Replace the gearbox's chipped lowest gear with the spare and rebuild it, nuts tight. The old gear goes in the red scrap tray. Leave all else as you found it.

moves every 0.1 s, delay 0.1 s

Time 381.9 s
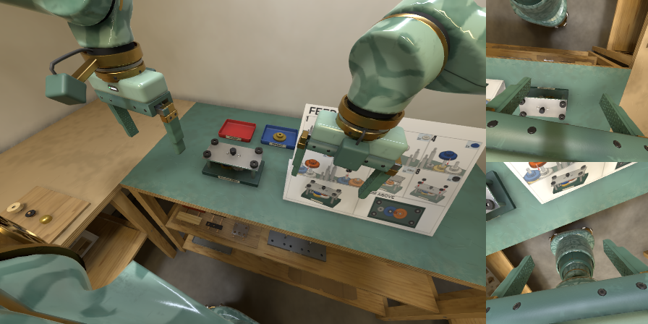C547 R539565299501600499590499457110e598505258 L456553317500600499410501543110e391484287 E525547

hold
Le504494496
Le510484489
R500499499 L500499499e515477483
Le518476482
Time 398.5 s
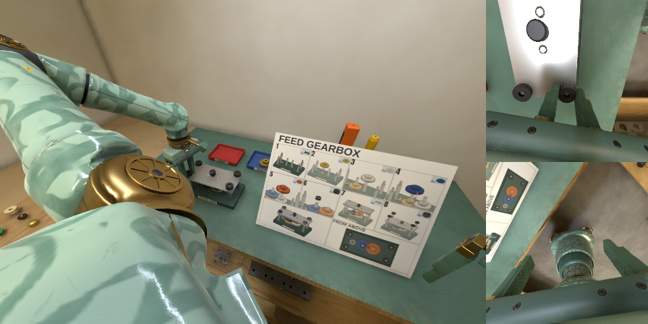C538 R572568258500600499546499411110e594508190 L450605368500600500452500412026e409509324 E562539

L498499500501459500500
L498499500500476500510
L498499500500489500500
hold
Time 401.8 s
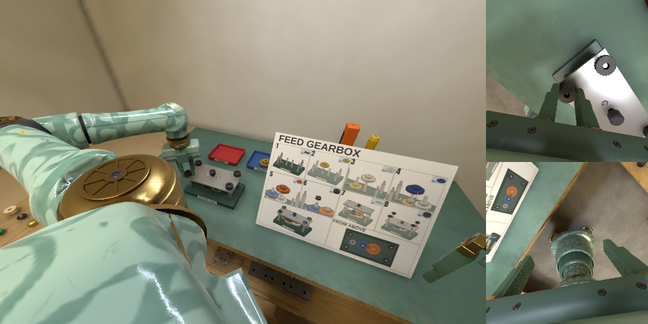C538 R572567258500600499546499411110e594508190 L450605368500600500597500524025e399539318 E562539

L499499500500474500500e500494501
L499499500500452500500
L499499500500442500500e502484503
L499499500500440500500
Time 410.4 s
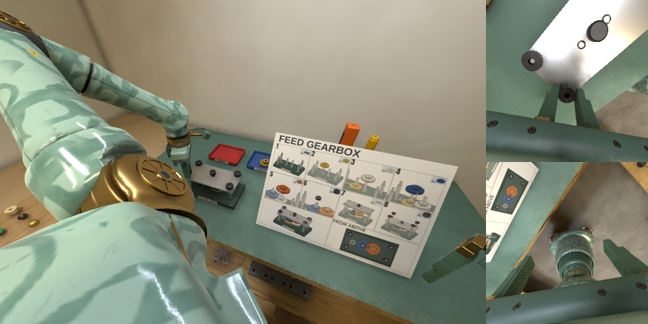C538 R572568258500600499546499411110e594508190 L450604368500600500516500401025e413504325 E562539

L499492500
L498485499500504500500
L496486493500523500500e490500486
L494492487500543500500e484508483
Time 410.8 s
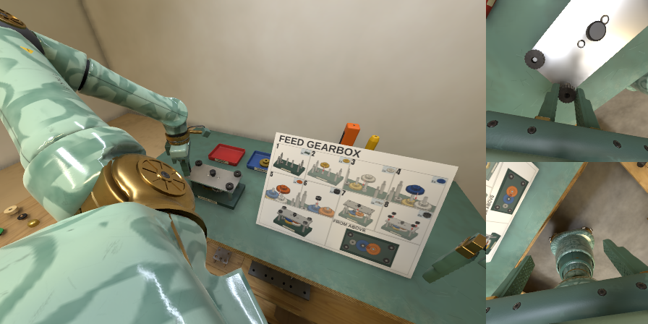C538 R572568258500600499546499411110e594508190 L450600367500600500509500400025e411502321 E562539

L492500484500551500500e482513483
L492508483499553500500e483516486
L492513484499554501500e485519488
L493515486500554501500e487520490
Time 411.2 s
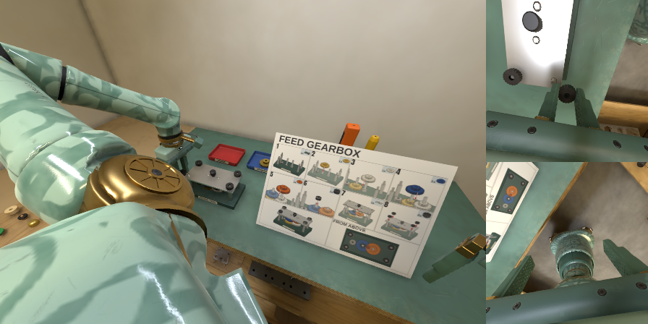C538 R572568258500600499546499411110e594508190 L447601361500600500446500416025e405507316 E562539

L494517487500554500500e488520491
L494518488500554500500e490519493
L495519490500554500500e492520495
L496520492500553501500e493520496
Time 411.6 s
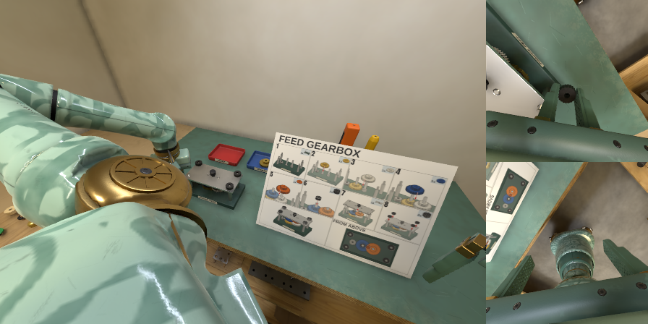C538 R572568258500600499546499411110e594508190 L444608356500600500402500482025e399516312 E562539

L497521494500553501500e495520499
L498521496499554500500e497519502
L498521497499554500500e498518503
L499521498500550500500e499517503
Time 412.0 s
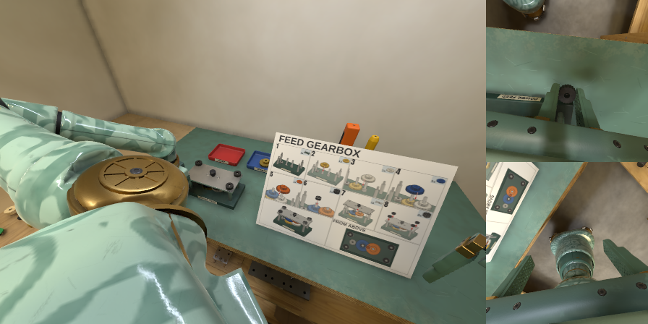C538 R572568258500600499546499411110e594508190 L443617353500600500419500559025e397525311 E562539

L500516499501532500500e501512504
L500511500e501507503
L500507500e501504503
L500504500500500500500e501502503
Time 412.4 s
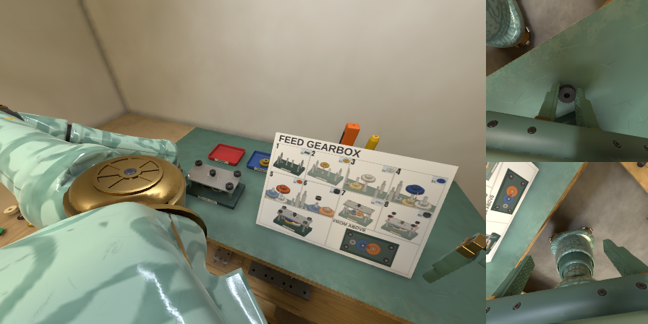C538 R572568258500600499546499411110e594508190 L442625353500600500456500590025e397530313 E562539

L500502499e500502501
hold
hold
L500502499500500500513
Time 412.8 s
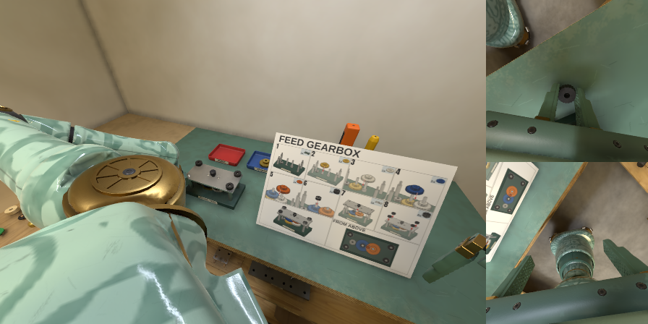C538 R572568258500600499546499411110e594508190 L442626353500600500456500590025e397531313 E562539

hold
hold
hold
L500499500
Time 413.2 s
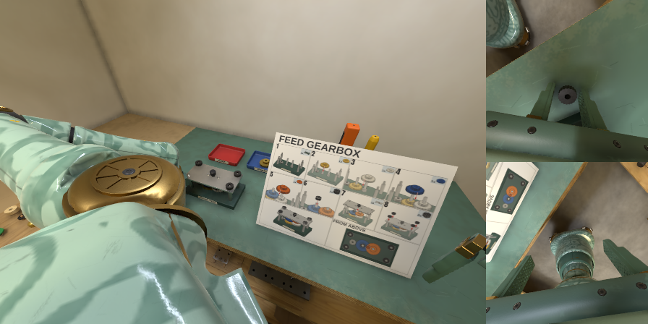C538 R572568258500600499546499411110e594508190 L442626353500600500457500590038e397531313 E562539

L500493500
L499486500
L499479500
L501475500500504500500e498489491
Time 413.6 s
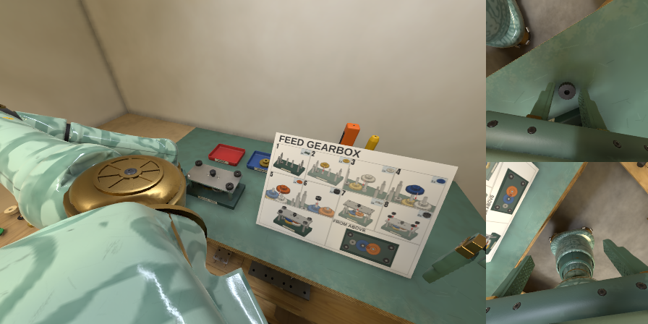C538 R572568258500600499546499411110e594508190 L442622353500600500456500590038e397529312 E562539

L505475500500523500500e498494492
L511478499499544500500e499498498
L516482500499554501500e501502505
L521486500500555501500e503505509
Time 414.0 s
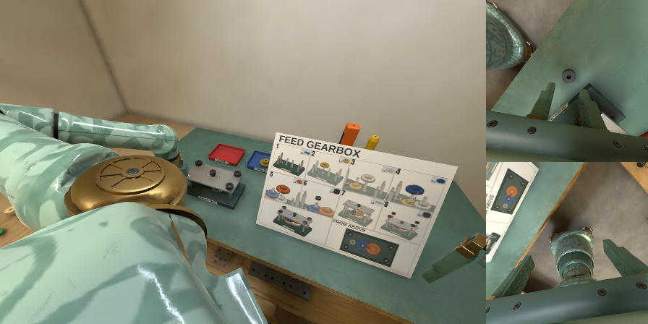C538 R572568258500600499546499411110e594508190 L447611353500600500510500599038e396526310 E562539

L523488500500556500500e504507511
L524489499500556500500e505508513
L524491500500555500500e505509515
L525492500500555500500e507510517
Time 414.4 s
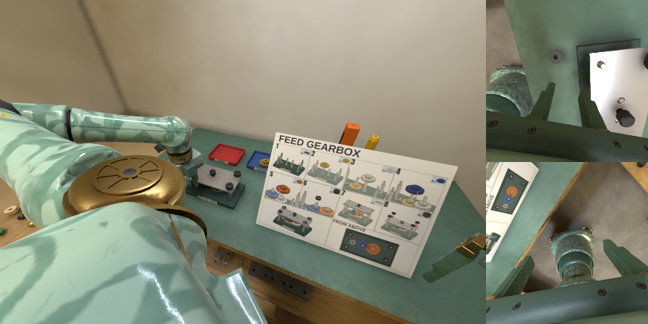C538 R572568258500600499546499411110e594508190 L456607352500600500574500567038e398528314 E562539

L525492500500556500500e509510518
L525493499500556500500e510510518
L525494499500555500500e511510519
L525494500500555500500e511509519
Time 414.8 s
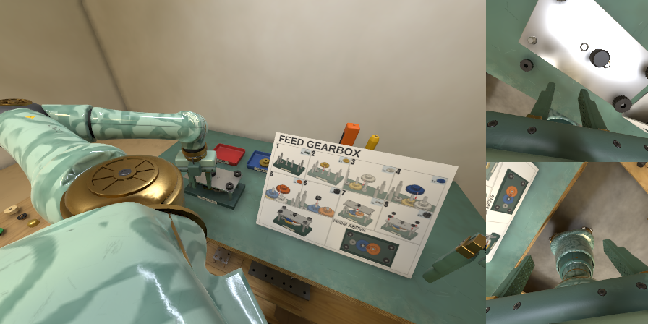C538 R572568258500600499546499411110e594508190 L467604352500600500599500489038e401533322 E562539

L525494500499555500500e514508521
L525494499499555500500e514508520
L525494499500556500500e517509520
L525494499500556500500e518507520
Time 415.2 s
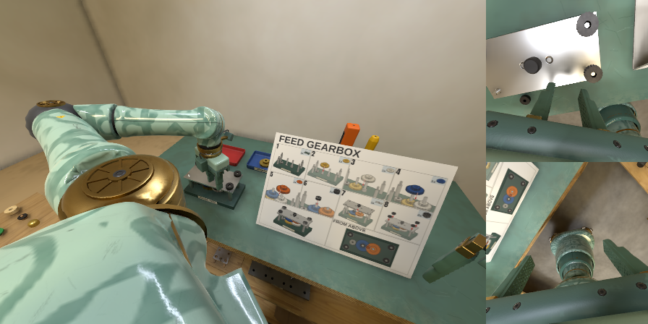C538 R572568258500600499546499411110e594508190 L479601352500600500549500413038e410538333 E562539

L525494500500554500500e517504519
L522495500500549500500e518505517
L513497500500531500500e511503510
hold
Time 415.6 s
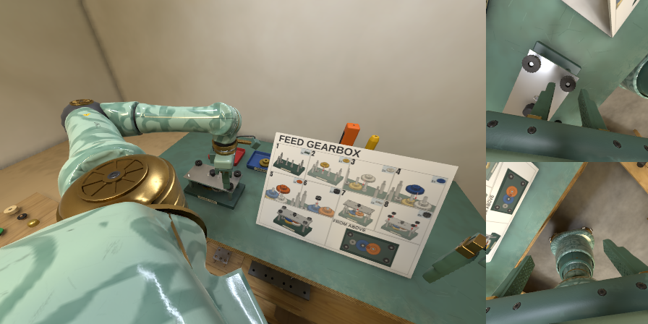C538 R572568258500600499546499411110e594508190 L488599352499600500483500401038e416539340 E562539

L500499499
hold
L500501500
L500507500
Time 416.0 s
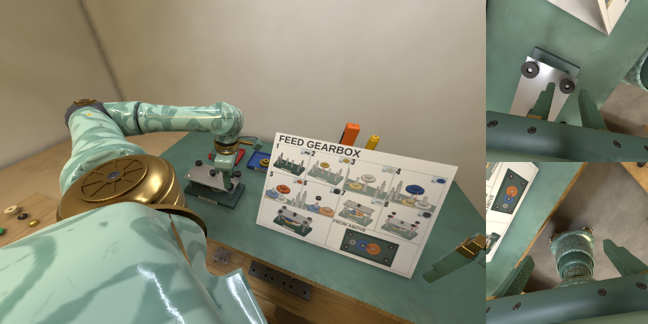C538 R572568258500600499546499411110e594508190 L488599352500600500482500402038e417539340 E562539

L499512499
L499514498
L499512498
L500507499
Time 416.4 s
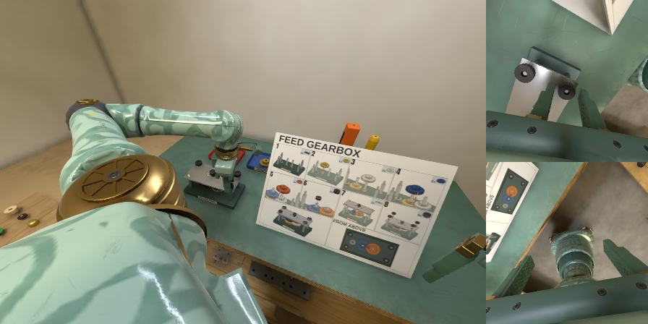C538 R572568258500600499546499411110e594508190 L488605351500600500483500401038e417539340 E562539

hold
hold
L499499500500501500462
hold
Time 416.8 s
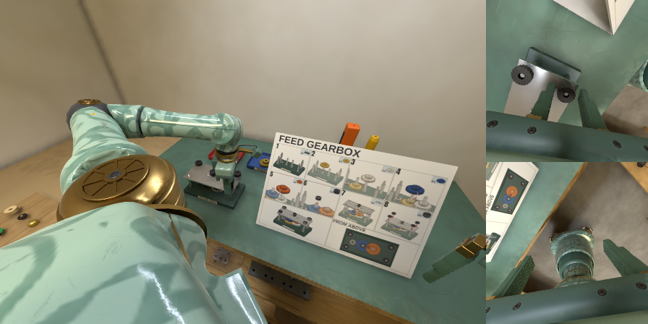C538 R572568258500600499546499411110e594508190 L488605351500600500483500402038e417539340 E562539

hold
hold
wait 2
L500499499500475500500
L500499499500451499500e501499500
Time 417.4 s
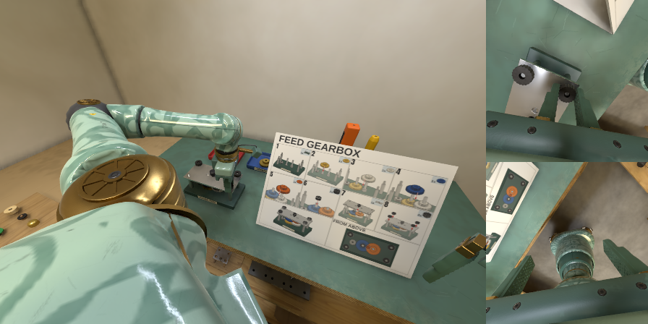C538 R572568258500600499546499411110e594508190 L488605351500600500486500401025e417539340 E562539

L500499499500442499500
L500499499500442499500
L500499499500441500500e501497501
L500499499500441500500
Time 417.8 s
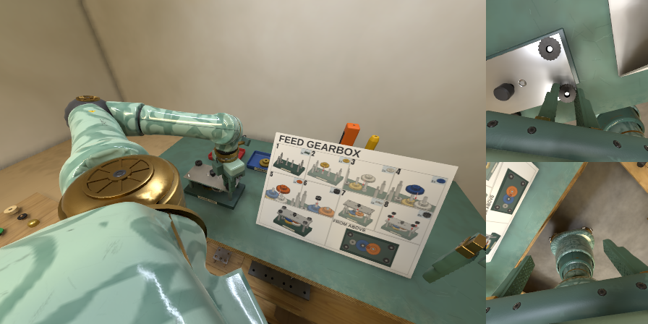C538 R572568258500600499546499411110e594508190 L488605351500600500567500425025e417538340 E562539

L500499499500442500500
L500499500500442499500e501497500
L500499500501442499500
L500499500501441500500e501498501
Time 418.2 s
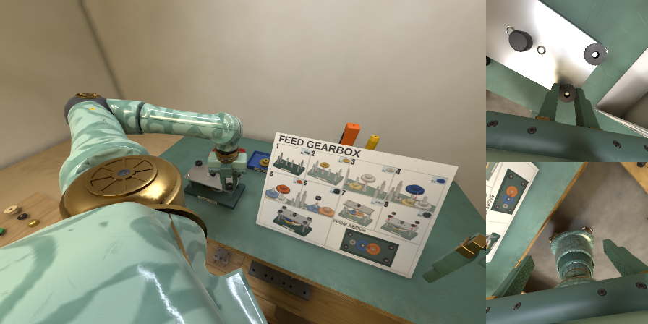C538 R572568258500600499546499411110e594508190 L488605351500600500600500504025e418536341 E562539

L500499500500441500500
L500499500500441499500
L499499500500442499500e500499499
L499499500500442499500
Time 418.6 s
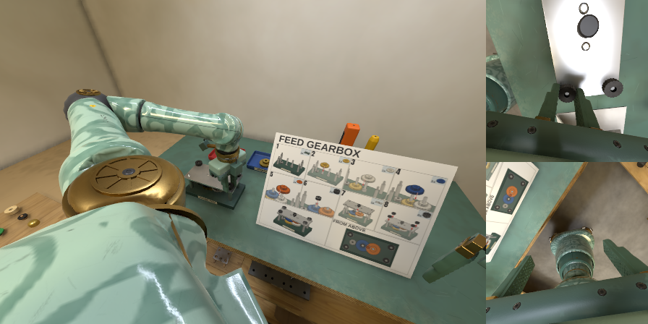C538 R572568258500600499546499411110e594508190 L488605351500600500561500580025e418535341 E562539

L499499500501441499500
L499499499501441500500
L499499499500442500500e500498500
L499499499500442500500
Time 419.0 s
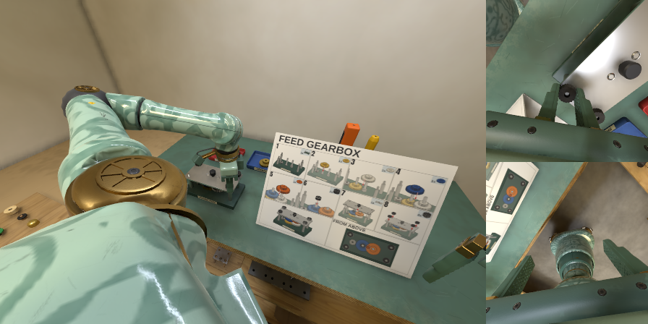C538 R572568258500600499546499411110e594508190 L488605351500600500477500597025e418533341 E562539

L499499499500442500500
L499499499500442500500e500498500
L499499499501441499500
L499499499501441499500
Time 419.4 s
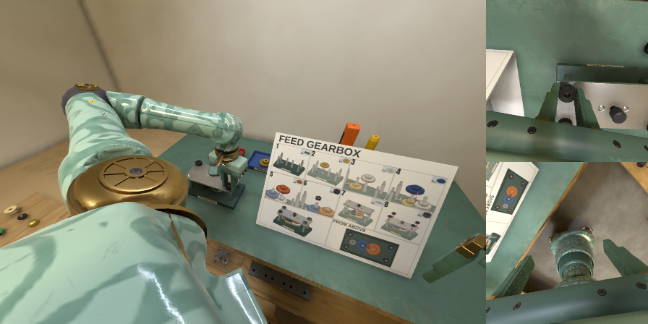C538 R572568258500600499546499411110e594508190 L488605351500600500411500545025e419532341 E562539

L499499499500442500500e500497500
L499499499500441500500
L499499499500441499500
L500499499500445499500e500498500
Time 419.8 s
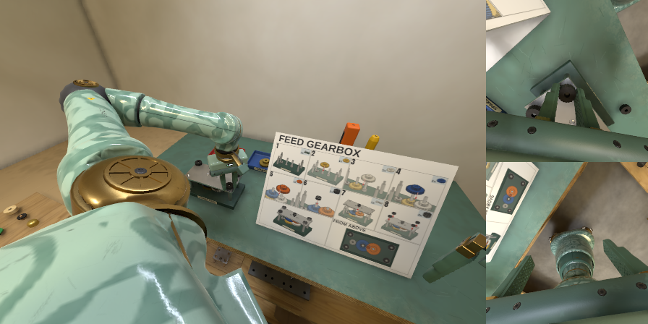C538 R572567258500600499546499411110e594508190 L488605351500600500409500459025e419530341 E562539

L500499499500462499500
L500499499500481499510
hold
hold
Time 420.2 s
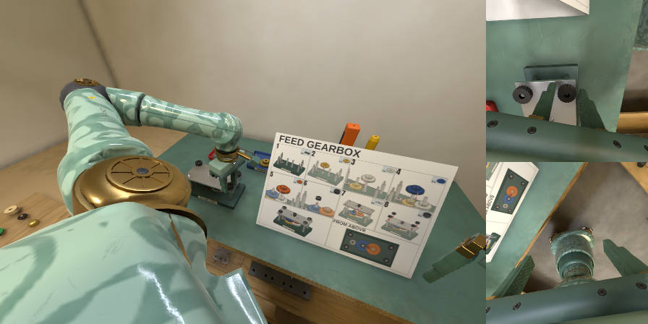C538 R572568258500600499546499411110e594508190 L488605351500600500438500421035e419530342 E562539

L500500500500500500500
hold
hold
hold
L499499500500525500500
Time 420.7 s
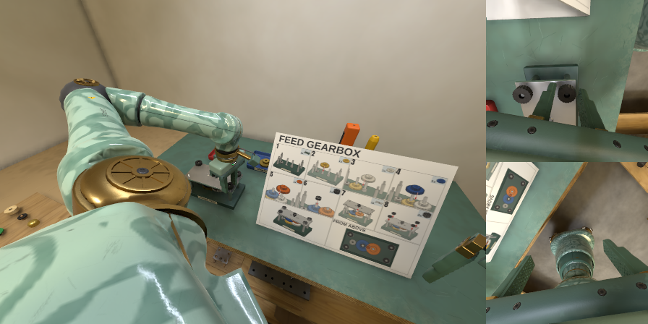C538 R572568258500600499546499411110e594508190 L488605351500600500438500421035e419530342 E562539

L499499500500550500500e499503499
L500500499500559500500
L500500499500559500500
L500500500500560501500e498505500
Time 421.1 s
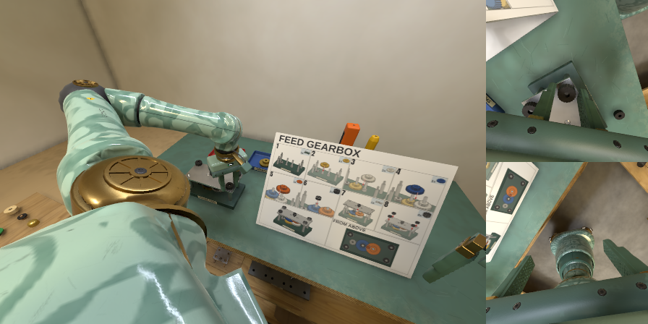C538 R572568258500600499546499411110e594508190 L488605351500600500405500469035e419530341 E562539

L500499500500560501500
L500499500500560500500
L500500499500559500500e500504500
L500500499500559500500
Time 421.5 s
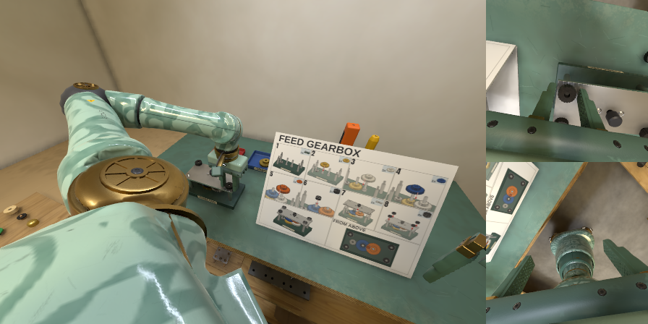C538 R572567258500600499546499411110e594508190 L488605351500600500417500555035e418531341 E562539

L500499500500560500500
L499500500500560501500e500505500
L499500500500560501500
L500499500500559500500
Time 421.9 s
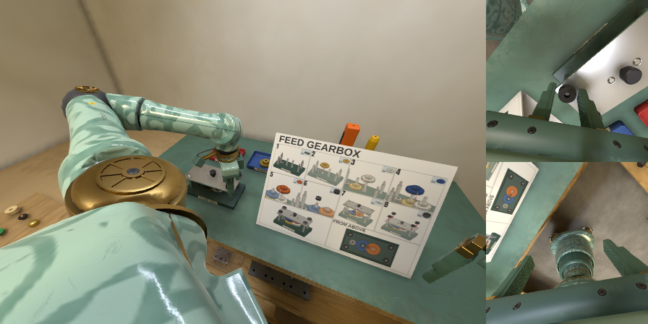C538 R572568258500600499546499411110e594509190 L488605351500600500491500600035e418534341 E562539

L500499500500559500500e498505499
L500500499500560500500
L500500499500560500500
L499499499500560500500e499504499
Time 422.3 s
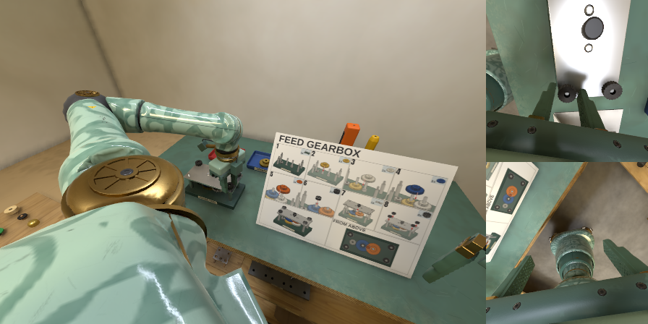C538 R572568258500600499546499411110e594508190 L488605351500600500572500569035e418535341 E562539

L499499500500559500500
L500500500501559500500
L500500500501557500500e499505499
L500499500500542501500
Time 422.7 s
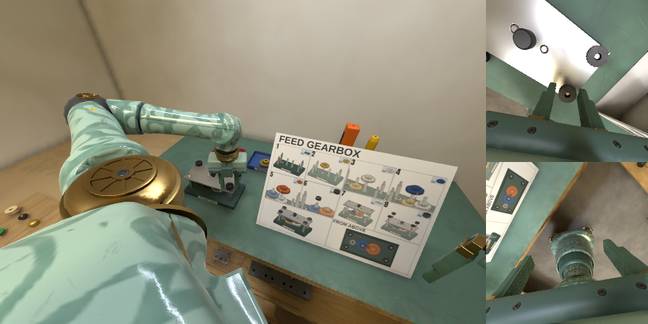C538 R572568258500600499546499411110e594508190 L488605351500600500599500487035e418536341 E562539

L500499499500524500465
L500500499500510500500
hold
L500500499500500500500
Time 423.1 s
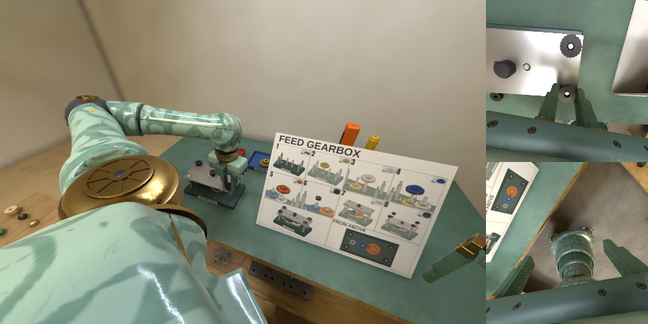C538 R572568258500600499546499411110e594508190 L488605351500600500584500446025e417537341 E562539

L500500500500496500500
L500500500500475500500
L500500500500453500500e501498501
L500500500500442499500
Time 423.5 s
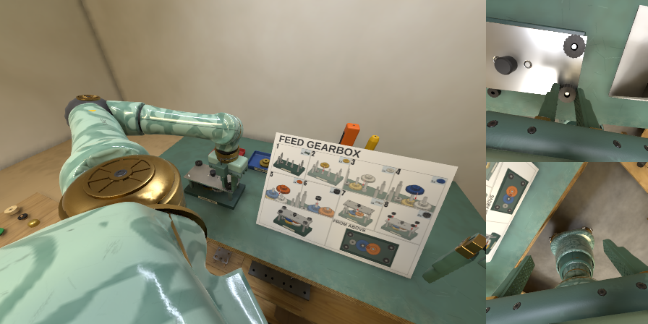C538 R572568258500600499546499411110e594508190 L488605352500600500595500469025e418537341 E562539

L500500500500440499500
L500500500500440499500e501498500
L500500500500441499500
L499500500500441499500
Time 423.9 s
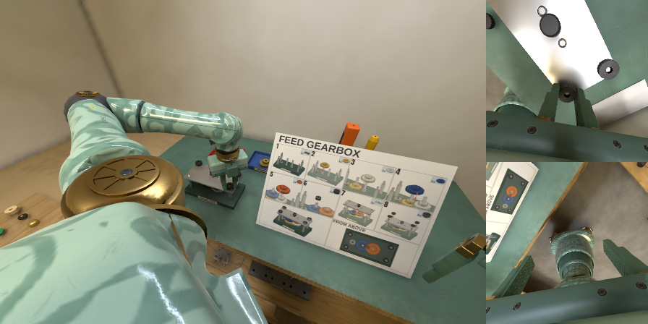C538 R572568258500600499546499411110e594508190 L488605352500600500583500555025e418535341 E562539

L499500500501440500500e500497500
L499500499501440500500
L499500499500440500500
L499500499500440499500e501497500
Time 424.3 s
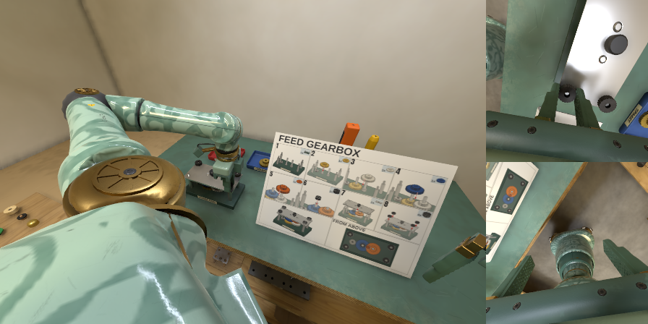C538 R572568258500600499546499411110e594508190 L488605351500600500520500598025e418534341 E562539

L499500499500440499500
L499500499500441500500e499497500
L499499499500441500500
L499499499500440500500e500498500
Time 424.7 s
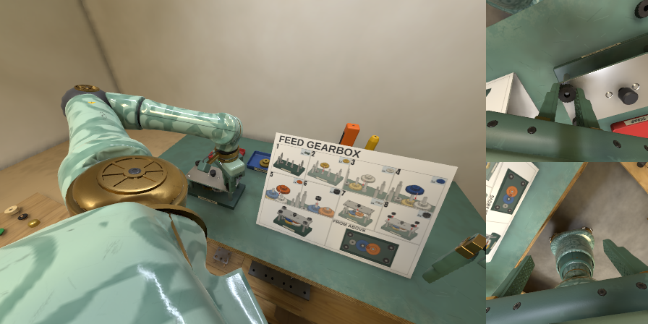C538 R572568258500600499546499411110e594508190 L488605352500600500436500577025e418532341 E562539

L499499499500440500500
L499500499500441499500
L499500499500441499500e499498499
L499500499500440499500
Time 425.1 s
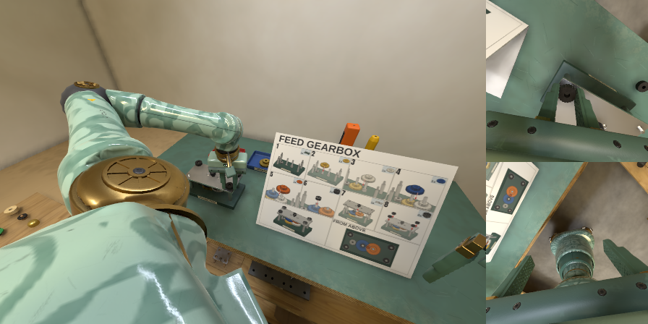C538 R572568258500600499546499411110e594508190 L488605352500600500401500487025e419531341 E562539

L500499499500443499500
L500499499500459500500
L500499499500476500510
L500499499500489500500
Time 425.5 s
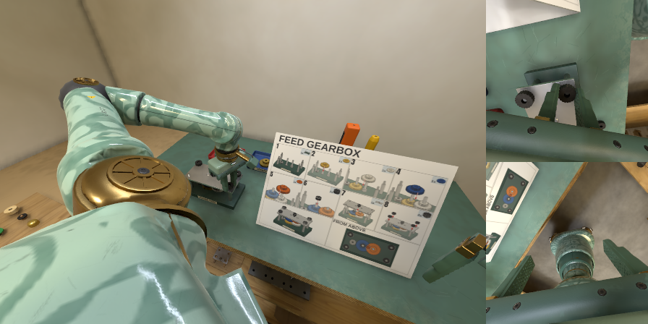C538 R572568258500600499546499411110e594508190 L488605351500600500431500428025e419529342 E562539

hold
hold
hold
hold
L499500500500525500500e498505499
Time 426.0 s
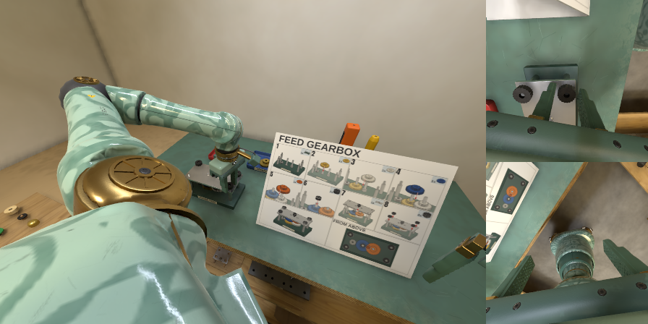C538 R572568258500600499546499411110e594508190 L488605351500600500438499421035e419529342 E562539

L499500500500550500500
L500500500500559500500
L500500499500559500500e500504500
L500499499500560500500
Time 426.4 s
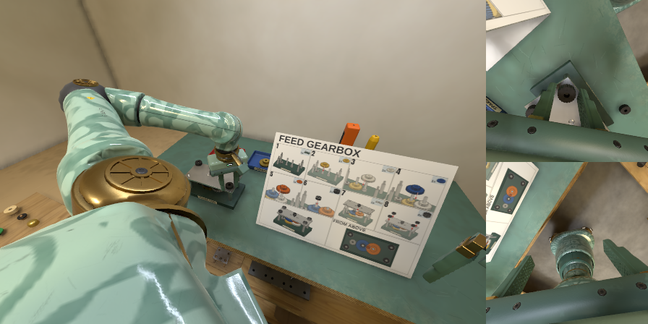C538 R572568258500600499546499411110e594508190 L488605351500600500402500480035e419530341 E562539

L500499500500560500500e498505499
L499500500500559501500
L500500500500560501500
L500500500500560500500e500503500
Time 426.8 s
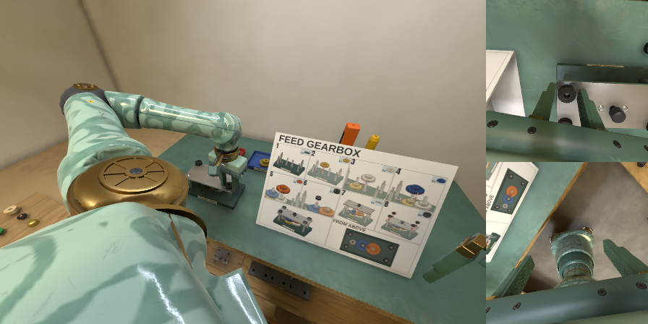C538 R572567258500600499546499411110e594508190 L488605351500600500423500564035e418532341 E562539

L500499500500559500500
L499499500500559500500e499505499
L500500499500560501500
L500500499500560501500
